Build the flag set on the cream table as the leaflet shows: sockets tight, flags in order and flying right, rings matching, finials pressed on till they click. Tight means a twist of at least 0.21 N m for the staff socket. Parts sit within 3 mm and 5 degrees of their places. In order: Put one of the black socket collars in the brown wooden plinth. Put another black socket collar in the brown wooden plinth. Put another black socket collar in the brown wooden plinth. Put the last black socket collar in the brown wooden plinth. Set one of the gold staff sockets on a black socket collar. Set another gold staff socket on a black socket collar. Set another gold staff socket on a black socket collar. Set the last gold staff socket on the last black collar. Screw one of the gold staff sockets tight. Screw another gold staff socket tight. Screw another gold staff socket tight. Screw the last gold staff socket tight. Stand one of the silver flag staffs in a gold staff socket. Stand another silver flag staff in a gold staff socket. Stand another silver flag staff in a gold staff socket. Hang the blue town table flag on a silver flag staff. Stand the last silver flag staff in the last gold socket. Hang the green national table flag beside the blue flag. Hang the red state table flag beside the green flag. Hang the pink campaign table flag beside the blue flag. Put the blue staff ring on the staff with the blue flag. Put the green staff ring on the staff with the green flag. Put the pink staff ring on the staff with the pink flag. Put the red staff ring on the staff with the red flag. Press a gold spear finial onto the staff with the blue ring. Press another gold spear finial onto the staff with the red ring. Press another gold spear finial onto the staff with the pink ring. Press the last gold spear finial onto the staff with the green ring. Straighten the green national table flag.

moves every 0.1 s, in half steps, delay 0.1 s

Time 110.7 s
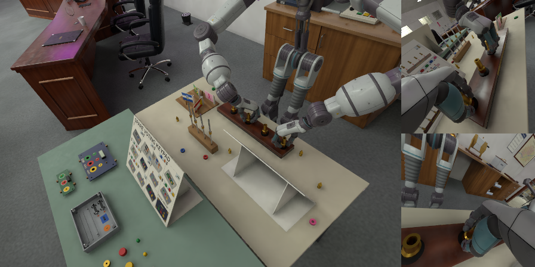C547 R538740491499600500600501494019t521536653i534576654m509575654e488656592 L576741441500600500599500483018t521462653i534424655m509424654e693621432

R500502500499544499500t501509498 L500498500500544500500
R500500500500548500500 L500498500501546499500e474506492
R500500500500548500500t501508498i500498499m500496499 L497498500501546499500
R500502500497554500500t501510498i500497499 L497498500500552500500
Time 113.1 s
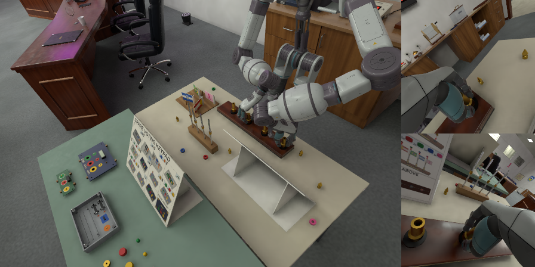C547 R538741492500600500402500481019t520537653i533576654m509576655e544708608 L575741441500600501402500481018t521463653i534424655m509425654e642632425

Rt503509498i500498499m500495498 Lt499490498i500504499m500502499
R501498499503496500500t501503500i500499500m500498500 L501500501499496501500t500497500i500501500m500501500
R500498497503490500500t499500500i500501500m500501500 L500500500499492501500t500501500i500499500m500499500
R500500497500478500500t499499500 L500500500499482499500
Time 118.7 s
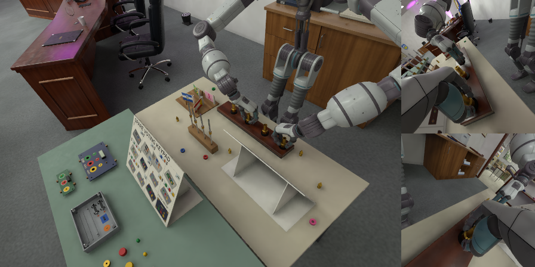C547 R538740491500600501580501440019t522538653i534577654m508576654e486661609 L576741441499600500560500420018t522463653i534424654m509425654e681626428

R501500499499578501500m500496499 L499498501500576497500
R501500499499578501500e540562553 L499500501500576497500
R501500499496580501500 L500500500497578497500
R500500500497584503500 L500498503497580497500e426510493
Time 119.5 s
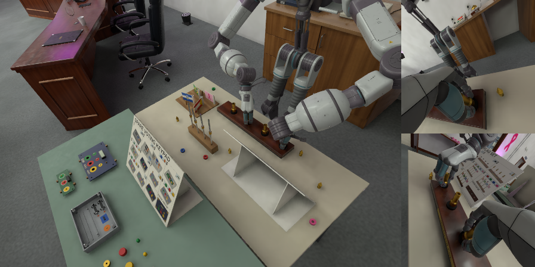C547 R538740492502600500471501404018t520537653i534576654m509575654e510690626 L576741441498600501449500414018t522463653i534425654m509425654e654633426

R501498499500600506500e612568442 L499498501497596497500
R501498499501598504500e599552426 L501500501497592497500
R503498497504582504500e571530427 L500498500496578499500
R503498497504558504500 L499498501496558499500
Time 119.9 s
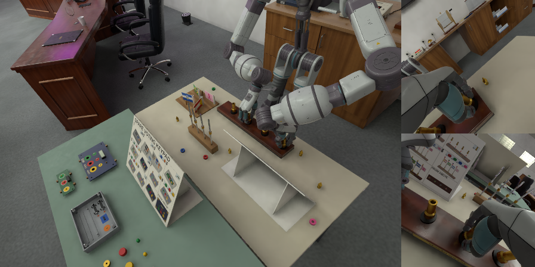C547 R538741492502600499415501448018t520537653i533576654m509575654e532705617 L575741441499600501406499466018t522463653i534425654m509425654e644632426

R501498499504530504500 L499498501496530499500
R501498499503510503500 L501500501497510497500
Rt504511498
Lt498492498i499505499m499503499
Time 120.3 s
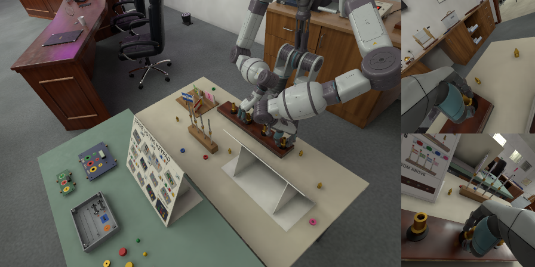C547 R538741492500600499404500473018t520537653i533576654m509576655e540707610 L575741441500600500400500492018t522463653i534424654m509425654e641632425

Rt502508498i500498499m500497498 L500498500t499494498i499503499m500502499
R499498499501496501500t500502499i500499500m500499500 L500498500499496501500t500498500i500501500m500501500
R499498499501490501500t499500500i500501500m500501500 L501500501499490501500t501500500i500499500m501500500
R500498500501480499500t499500500 L501500501500480500500m500499500
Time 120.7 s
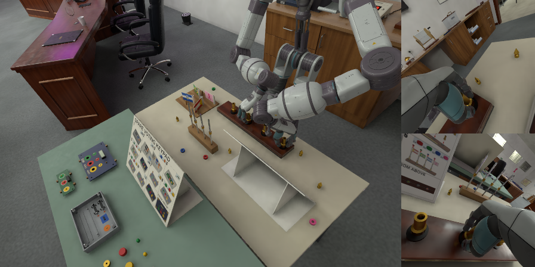C547 R538741492500600500404500472020t520536653i534576654m509576655e539707610 L575741441500600500400500491019t522464653i534424655m509425654e641632426

R500500500501468499500t500500499i500502500m500501500e462486522 L500500500501470499500t500500499i500499500e503500500
R500502500501452499500m500501500 L499500499500454500500t500500499i500499500m500498500
R500502500501438499500t500497500i500504500m500504500e429468545 L499498499500438500500t500503500i500497500m500496500
R499502501501422499500t500493500i500507500m500510499 L500498500501422501500t500507500i500491499m500490499
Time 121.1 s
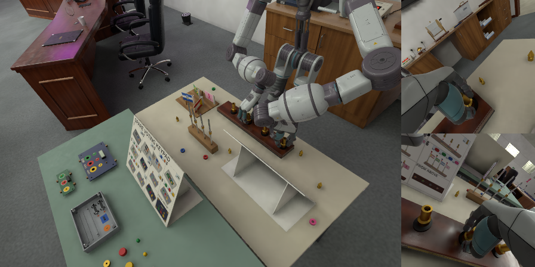C547 R538740491500600500413500451023t520534652i533578654m509578655e532704615 L575741441500600499405500469022t522465653i534422655m509423654e642632426

R499500501501412499500t501491501i500508501m500509500e403440554 L501500499501412501500t499508500i500491500m500488500e545502499
R500500503500406497500t501495500 L500500497501408501500t499504500m500493500
R499500501500406497500t501500500i500503500e399418533 L500498497501408501500i499498500
R499502501500406494500 L501500499503406503500t500499500
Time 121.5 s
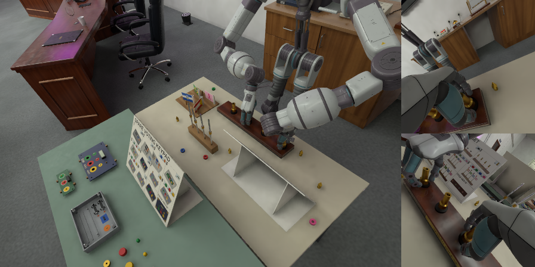C547 R538740491498600501457500410040t521526653i533586655m509587655e513693624 L575741441501600499440499420040t522473653i534413655m509412654e651633426

R499498501500406494500 L501498496503408503500e578486503
R499498501501412496500 L503498497503414503500
R496500501501420496500 L501498499501420504500
R496500501501422496500 L503500497500422503500
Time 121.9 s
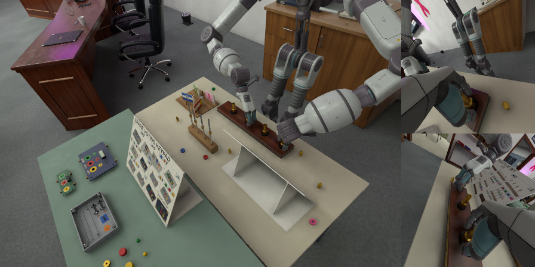C547 R538741491498600500522501402039t521528653i533587654m509588655e494674623 L575741441501600500502500400039t522472653i533413654m509412654e665631426

R497498500501424496500e452426443 L501498499500424503500e568476507
R499498499501424496500 L501498499501424504500
R497500500503424497500 L501500499501424504500
R499498499503422497500e500478431 L503500500500424503500
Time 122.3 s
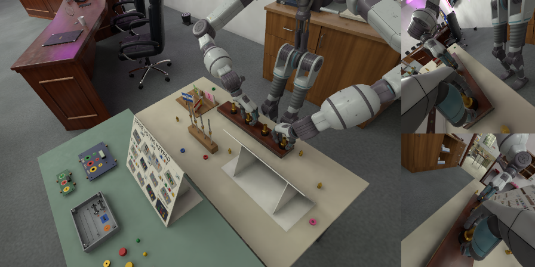C547 R538741492498600499570500428039t521528653i533587654m509588655e485660612 L575741441501600500555499417039t522472653i533413654m509412654e679627428

R500496497503432497500 L503498500500434503500e541468506
R501498499503446497500 L501498501500448503500
R500500500504454499500 L500498500500456503500
R500500500503456500500 L501500501499458501500
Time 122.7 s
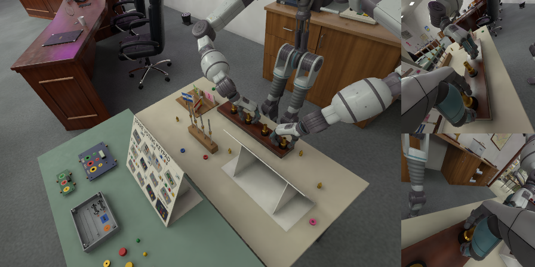C547 R538740491500600499595500469039t521528653i533587654m509588655e486657600 L576741441501600501588499452039t522472653i533413654m509412654e688621430

R500498500503458500500t500503500i500497500m500496499 L501498501499460501500t500498500i500502500m500502500
R500500500503460500500t500505500i500496500m500495499e508488455 L500500503500462503500t500496500i500504500m500504500
R501498499501462501500i500496500m500495500 L500498503500464503500e521506510
R499498499501464501500t500504500i500496500m501496500 L500500503500464500500t500497500i500504500m500504500
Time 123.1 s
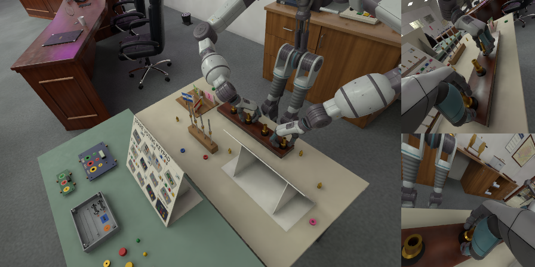C547 R538741492501600499600499499034t521531653i533585654m509584654e488656591 L576741441501600500598499480035t522470653i533415654m509414654e691619430

R500500500503464500500i500496500m501496500 L501500501500464500500t500497500i500503500m500504500e524520515
R500500500503462500500t500503500i500496500m500495500 L500500500499462501500t500497500i500504500m500504500
R501498499501456501500t500503500i500495500m500496500 L500500500499458501500t500497500i500504500m500504500
R501500499501452501500t500503500i500495500m500501500 L500500500500452500500t500497500i500504500m500504500
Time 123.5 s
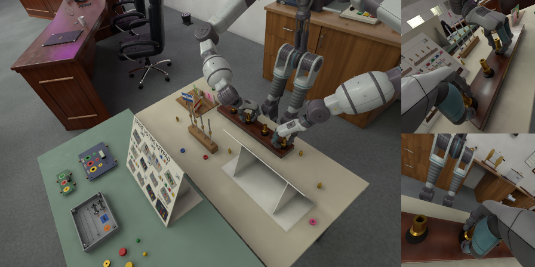C547 R538740491500600499597500526025t521535653i533580654m509580654e490654583 L576741441501600501600499507027t522466653i533419654m509419654e696623433

R500500500501452501500t500503500i500495500 L500500500500450500500t499497500i500504500m500504500
R499500499501452501500t500501500i500499500m500498500e513482452 L500500500499450501500t499496500i500499500m500499500
R500500500501450501500t500505499i499497499m500495499 L500500500497450500500t500498500i500500499m500501500
R500500500501462501500t500509497i499495498m499493498 L500500500499462499500t502494498i500502499m499503499
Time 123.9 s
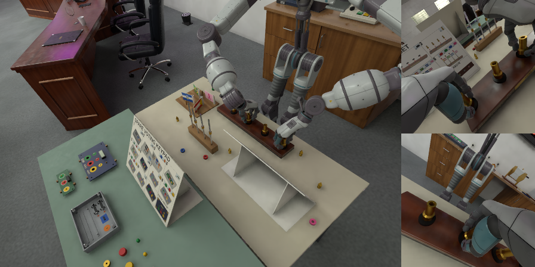C547 R538741492501600499582500558021t522536653i534577655m509580655e494651574 L576741441500600501591500541022t520464653i534422654m509421654e698628435

R499498499501488501500t500511497 L499500499499486499500t503490497i499506499m499506498
R500498500501516501500t500511497i499494498m500494498 L499500501499516499500
R500498500500540500500t500507499i499496499m500495499 L499500501499540501500t502489498
R500500500500552500500e482510544 L499500501500550500500i499505499
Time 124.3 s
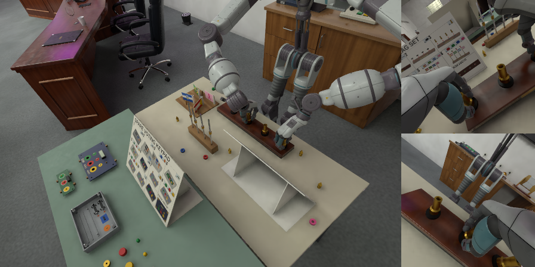C547 R538741491500600500575500566019t522538653i534576655m509578654e495651570 L576741441500600500586500551020t522463653i533423654m509423654e698630436

R500500500499552499500 L500498500500548500500
R500500500499546499500 L500500500500544500500
R500500500499544499500t500508498i499495499m500495498 L500500500501544501500
R500500500499544499500t500507498e484508545 L497500500503544500500
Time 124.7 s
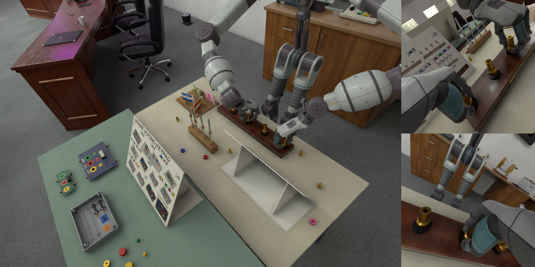C547 R538740492500600500593500536019t522537653i533576655m509578655e491653580 L576741441500600499598500519019t522463653i533423655m508423654e698625434

R500500500499542499500 L497500500501540499500
R499500499499540499500 L497500500500536500500
R499500499499540499500 L499500499500536500500
R500500500499538501500 L499500499500536500500
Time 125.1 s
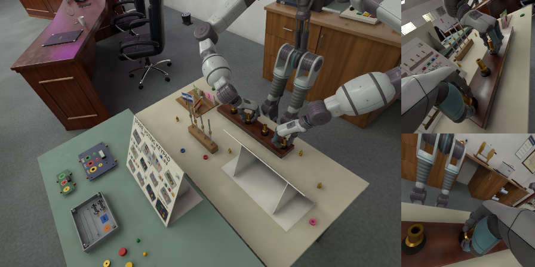C547 R538740492500600500600500505019t522537653i533576655m509577655e488655589 L576741441500600500599500489019t522463653i533423655m508424654e694622432

R500500497499538501500t500510498i499495498m500494498 L497500500501538499500t499490497i499506498e479496490
R499500499499544499500t500509498m500495498 L499500501501542499500
R499500499499550499500t500508498i500496498e487502551 L499500499501550499500
R499500499497554500500t500509497 L497498500500554500500e472514492
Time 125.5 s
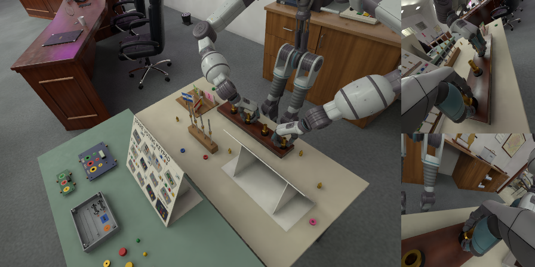C547 R538740492500600501597500476019t522537653i533576655m509577655e486657598 L576741441500600500592500462019t522463653i533423654m508424654e690621430

R499500499497558500500t500511497i499494499m499494498 L499500501500556500500
R500502500497566500500e501524565 L499500501501564499500
R501500499497574500500e528562577 L499500501501570499500
R499502499497578500500i499495498e544578579 L499500501500574497500
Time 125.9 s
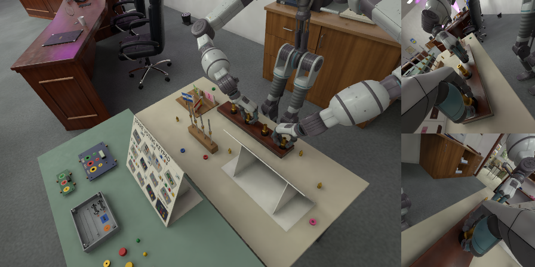C547 R538740492500600501578501437018t522537653i534576655m509577655e484658609 L576741441499600499568500427019t522463653i533423654m508424654e684625429

R499502499497578500500 L499500501500574497500
R499502499499578501500 L499500501500576497500
R499502499499580501500 L499500501499578496500e425516491
R499500499497584503500e580588533 L499500501499582496500
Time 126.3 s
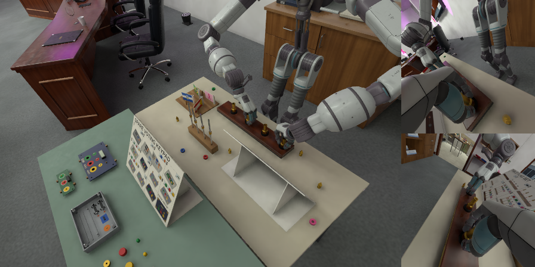C547 R538740492501600501532501405018t522537653i534575654m509576655e493673622 L576741441498600500521501402019t522463653i533423654m508424654e672630427

R499500499499590504500 L500500503499588496500
R500500500499596504500 L500500503499594496500
R499500499499600504500e609586477 L500500503496596496500e422506497
R499500499500602503500 L500500503496596496500
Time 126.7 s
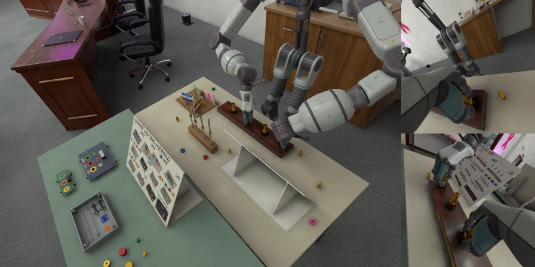C547 R538740492501600500468501405018t522537653i534575654m509576655e512691626 L575741441498600501459500409019t522463653i533423654m508424653e657633426

R500498500501600504500e611566438 L500500503496596496500
R501498499501598504500e596548424 L500500503497596497500
R501498499501586504500e574530424 L501500501497582497500t499489497m501502500
R503498500504566504500 L501500501497564497500
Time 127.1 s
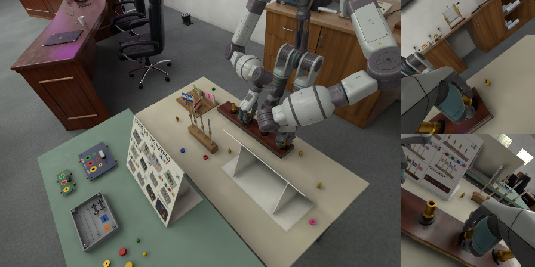C547 R538741491502600499413501451019t522536653i534575654m509576655e534705616 L575741441498600501410499456019t522463653i533423654m508424653e645632425

R503498500504540504500 L500500503497538497500
hold
Rt500511497i499497499m500496498
Rt500508498i499498499m501497498 L501500501
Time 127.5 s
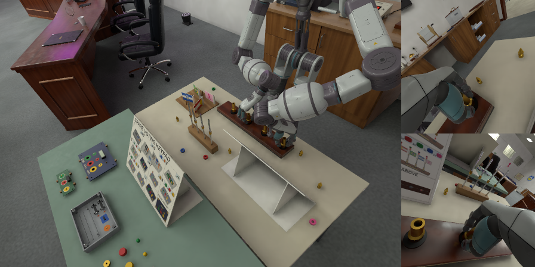C547 R538741491500600500402500482019t521537653i534575654m509577655e543708608 L575741441499600501401500486019t522463653i533423654m509424654e642632425

hold
Ri499497499
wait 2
R499496501
L501500501499502499500
hold
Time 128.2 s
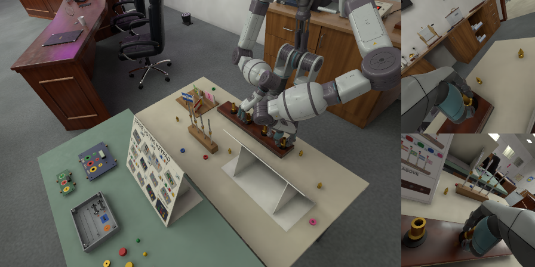C547 R538741491500600500402500482019t521537653i534576654m510578655e543708607 L575741441500600501401500485019t522463653i533423654m509424654e642632425

Rt501509498i499496499m499495498
R501496501500498500500t500506499i500497499m500497499 L501500501499498501500t499494498i500503499m500502499
R501498501500496500500t500501500i500499500m500499500 L501500501499494501500t500499500i500501500m500501500
R500498500500488500500t500499500i500501500m500501500 L501500501499488499500t500501500i500499500m500499500
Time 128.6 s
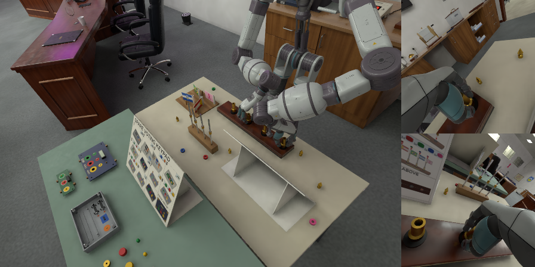C547 R538741491500600500402500481020t521537653i534576654m509578655e543708607 L575741441500600500401500486019t522463653i534423654m509424654e642632425

R500498500500478500500 L500500500499478499500e500498500
R500498500500464500500t500499500i500501500m500501500e457484530 L500500500500466500500t500500499i500499500m500498500
R499498501499448499500t500499500i500501500m500501500 L499498499501450501500t500501500i500499500
R499500501500432497500t500496500i500504500m500504500 L500500500501436501500t500504500i500496500m500496500
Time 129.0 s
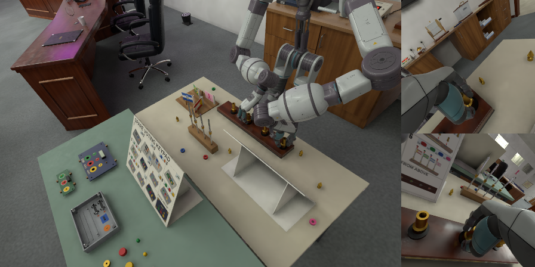C547 R538740491499600501406499466023t521535653i534578655m509579655e538706611 L575741441500600499404500470023t522465653i534421655m509422654e642632426

R499502501500416497500t500492500i500509500m500508500e406454562 L501500499501422499500t500507500i500491500m500491500
R499500501499406499500t500494500 L501500499503410500500
R499500501500402497500t500497500i500505500e390426550 L500498497501406501500t500503500e559494499
R499500501500402497500i500502500 L501498496501406501500
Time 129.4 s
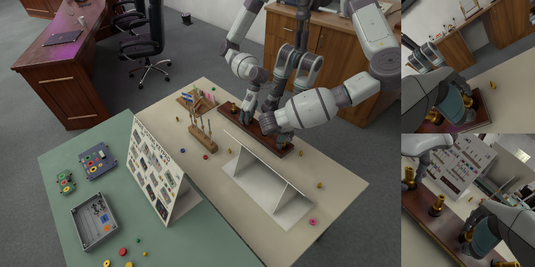C547 R538740491498600501440500420037t521528653i534585655m509586655e520697622 L575741442501600500434500425037t522471653i534414655m509414654e649634426

R497498500500402494500 L500498497501406501500
R499500501500404494500e401402496 L503500497503410503500
R497498500500412494500 L501498499501416504500
R496498501500420494500 L501498499501422504500e572478506
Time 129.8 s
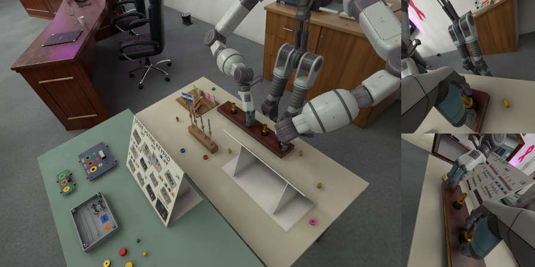C547 R538741492498600501507501400039t521528653i534587655m509587655e498679625 L575741441502600500496500400039t522472653i534412655m509413654e664632426

R497498500500422494500 L501500499500426503500
R496498499501424496500 L501498499500428503500
R499498499503424494500 L503498500501428504500
R499498499504422496500 L503498500501426504500
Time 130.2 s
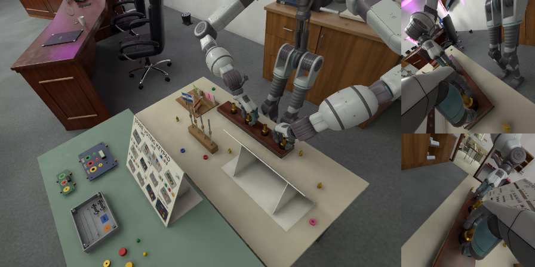C547 R538740492498600499561501420039t521528653i534587655m509587655e486663616 L575741441502600500549499413039t522472653i534412655m509413654e677628428

R499498499503420497500 L503500500500424503500e551466508
R501498499501432499500 L500500500500436503500
R501498499501448499500 L500498500500450503500
R500500497503458497500 L500498503500460503500
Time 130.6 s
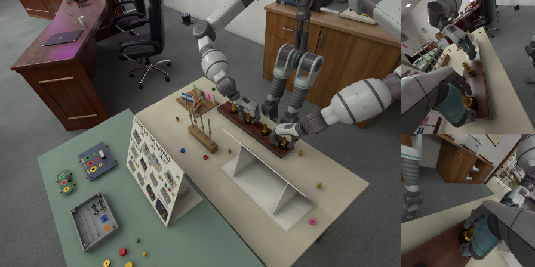C547 R538740492499600499593500463039t521528653i534587655m509587655e486658603 L575741441501600500586499449039t522472653i534412655m509413654e687622429

R499498499503460500500 L501498501499462501500
R500498497503460500500t500503500i500498500m500497500 L501500501499464501500t500499500i500501500m500501500
R500500500503460500500t500506500i500495500m500494500 L500500503500464503500t500496500i500505500m500505500
R501500499501462501500t500506500i500495500m500494500 L500500503501464501500t500496500e523510511
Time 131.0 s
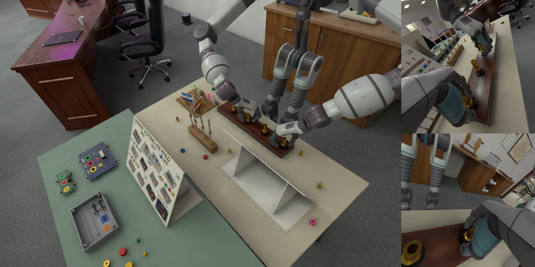C547 R538740492500600499600500493038t521528653i534587655m509587655e488658594 L575741441501600500597499476039t522472653i534412655m509413654e691620430

R500500500501462501500t500505500i500495500m500494500 L500498500500464500500t500496500i500505500m500505500
R500500500501462501500t500504500i500495500m500494500 L501500501500464500500t500497500i500505500m500505500
R500500500503462500500t500504500i500495500m500494500e511486455 L500500500499462501500t500497500i500505500m500505500
R499500499501456501500t500500499i500495500m500499499 L500500500500458500500t500497500i500505500m500505500
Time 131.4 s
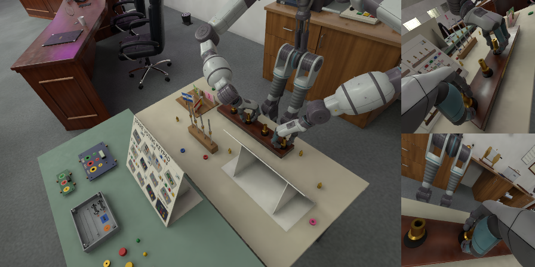C547 R538740492500600499598500521024t521535653i534580655m509579655e491657586 L576741441501600501600499502027t522467653i534419655m509419654e695622432

R500500497501448501500i500495500 L500500500500450500500t500497500i500505500m500505500
R500500500501444501500t500503500i500499500m500496499 L500500500499446501500t500496500i500505500m499500500
R499498499501444501500t500508499i499498499m499494499e518478445 L500500500497446500500t500499500i500501500m499502499
R500498500501446501500t501512498i499496498m499493498 L501500499499446499500t500495499i499502499m500504498e500538511
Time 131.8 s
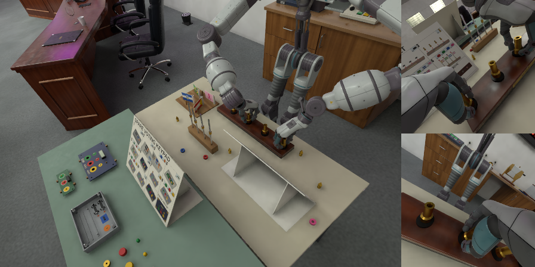C547 R538740492501600499584500554021t522535653i534576655m509578655e494654576 L575741442500600501593500536021t522465653i534424655m509422655e697626435

R499500499501458501500t501513497i499495498m500493497 L500500500499458499500t501490497i499504498m500507497
R500500500501484501500i499494498 L501502501499484499500t502489497i499505498m500505498
R500500500501512501500t500508498i499496499m500494498 L500500500499512499500t502488497i499506498m500506498
R500500500501538501500t499508498 L500500500500538500500
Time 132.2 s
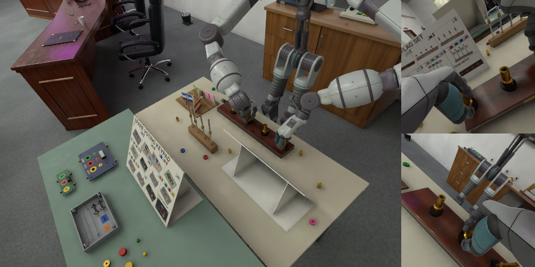C547 R538740491500600500565500576018t522537653i534576654m509576655e496651568 L575741441500600501580500560019t521464653i534425654m509424654e697632436

R500500500500552500500t499509498 L499500501500550500500
R500500500499554499500t500510498i499495499e480514550 L499500501500552500500
R500500500499552499500t501512497m500493497 L501500501500550500500
R500500500499552499500t501511497m500494498 L501500501501548501500
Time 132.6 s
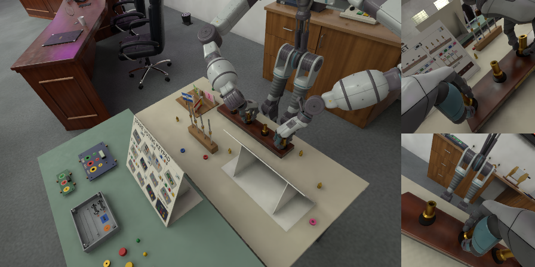C547 R538740492500600500586500551019t521537653i534576655m509577655e494653576 L575741441501600500595500532018t522464653i534425654m509425654e698627435

R500500500499548499500t501511497m500493497 L500500500501544501500
R500500500499544499500t500510497 L500500500500540500500
R500500500499540499500t500509498i499496499m499494498e486506543 L500500500500538500500
R500500500497538500500t500509498 L500500500501536499500
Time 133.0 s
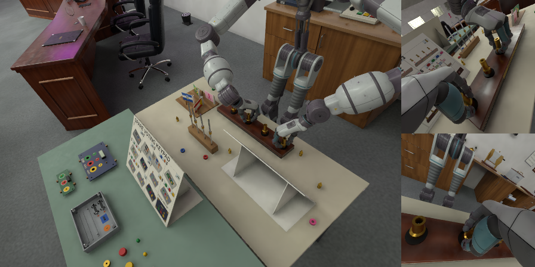C547 R538740492500600501598500518018t522537653i534576655m510576655e491657586 L576741441500600500600500500018t522463653i534425654m509425654e696623433

R500500500499538501500 L500500500501536499500
R500500500500538500500 L500500500500538500500
R500500500499542499500 L500500500500542500500
R500502500497546500500 L500500500500546500500e476502490
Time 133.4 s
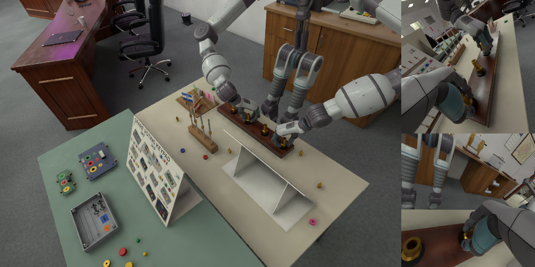C547 R538740492500600501600501490019t521537653i533576655m509576655e488658594 L576741441500600500596500473018t522463653i534425654m509425654e692622431

R500500500497548500500e488504550 L500500500501546499500
R500502500499552499500 L499500499501550499500
R500502500497562500500 L500500500500560500500
R500502500497572500500t500511497i499495498e510534573 L500500500500570500500t499489497
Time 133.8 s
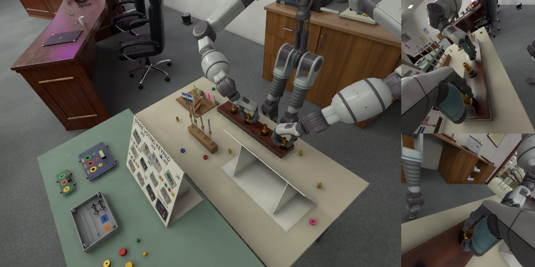C547 R538740492500600501590500456019t521537653i533576655m509576655e486659604 L575741441500600500581500442018t522463653i534424654m509425654e687623430

R500502500497576500500t500512497m500494498e521548573 L500500500499574499500
R500502500497576500500t500513496 L499500501500574497500
R500500500499576501500 L499500501500572497500
R500502500499578501500 L500500500499574499500e429516490
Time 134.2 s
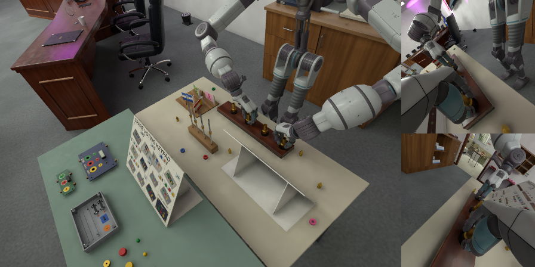C547 R538740492500600501554500416018t521537653i533576654m509576655e489666618 L576741441499600500541501409018t522464653i534425654m509425654e677629428

R500502500499580501500 L500500500497578497500
R500500500497586503500 L500500500497582497500
R500500500499594504500 L499502501497590497500
R501500499499598504500 L499500501497594497500e421508495
